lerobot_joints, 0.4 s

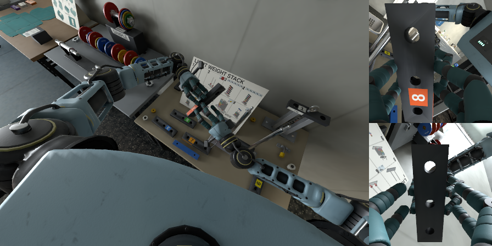R joints 29 48 -81 127 -64 -30 56, 395 36 289, 66 75 -1, -53 47 71, 64, tips 19 -40 131, 19 40 131, -19 40 131, -19 -41 131. L joints 62 32 -77 64 -27 98 -148, 417 61 316, -65 -76 -8, -57 41 71, 43, tips 18 9 129, 19 -50 131, -19 -50 131, -19 9 130. Torso joints 774. Base. Camera 114 22 713, 42 15 -90, 34 -94 0
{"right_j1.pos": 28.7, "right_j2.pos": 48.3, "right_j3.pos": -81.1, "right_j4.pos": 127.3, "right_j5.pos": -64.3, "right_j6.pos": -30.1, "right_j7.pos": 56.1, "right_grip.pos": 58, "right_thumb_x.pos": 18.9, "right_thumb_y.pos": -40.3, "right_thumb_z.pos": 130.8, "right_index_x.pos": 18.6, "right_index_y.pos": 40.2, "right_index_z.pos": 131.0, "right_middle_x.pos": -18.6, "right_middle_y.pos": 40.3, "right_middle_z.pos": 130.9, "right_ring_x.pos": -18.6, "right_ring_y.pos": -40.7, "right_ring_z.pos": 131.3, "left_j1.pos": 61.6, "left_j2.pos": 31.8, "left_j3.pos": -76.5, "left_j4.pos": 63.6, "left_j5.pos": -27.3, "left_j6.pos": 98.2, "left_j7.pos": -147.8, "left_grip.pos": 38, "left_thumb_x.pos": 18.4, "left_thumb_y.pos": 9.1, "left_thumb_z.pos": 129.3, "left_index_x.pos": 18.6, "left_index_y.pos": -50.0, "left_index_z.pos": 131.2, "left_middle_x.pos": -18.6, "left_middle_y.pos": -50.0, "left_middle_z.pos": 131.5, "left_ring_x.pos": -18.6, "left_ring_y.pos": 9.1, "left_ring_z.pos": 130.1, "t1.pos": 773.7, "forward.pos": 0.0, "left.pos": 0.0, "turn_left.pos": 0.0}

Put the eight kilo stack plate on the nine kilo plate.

{"right_j1.pos": 30.6, "right_j2.pos": 67.9, "right_j3.pos": -81.1, "right_j4.pos": 137.2, "right_j5.pos": -62.4, "right_j6.pos": -15.0, "right_j7.pos": 60.1, "right_grip.pos": 57, "right_thumb_x.pos": 18.9, "right_thumb_y.pos": -40.0, "right_thumb_z.pos": 130.8, "right_index_x.pos": 18.6, "right_index_y.pos": 41.2, "right_index_z.pos": 130.9, "right_middle_x.pos": -18.6, "right_middle_y.pos": 41.4, "right_middle_z.pos": 130.9, "right_ring_x.pos": -18.6, "right_ring_y.pos": -40.3, "right_ring_z.pos": 131.3, "left_j1.pos": 69.4, "left_j2.pos": 36.0, "left_j3.pos": -77.3, "left_j4.pos": 74.3, "left_j5.pos": -33.9, "left_j6.pos": 92.6, "left_j7.pos": -140.2, "left_grip.pos": 25, "left_thumb_x.pos": 18.4, "left_thumb_y.pos": -15.9, "left_thumb_z.pos": 114.3, "left_index_x.pos": 18.6, "left_index_y.pos": 5.7, "left_index_z.pos": 117.1, "left_middle_x.pos": -18.6, "left_middle_y.pos": 4.9, "left_middle_z.pos": 117.6, "left_ring_x.pos": -18.6, "left_ring_y.pos": -28.9, "left_ring_z.pos": 99.1, "t1.pos": 774.2, "forward.pos": 0.0, "left.pos": 0.1, "turn_left.pos": 0.0}
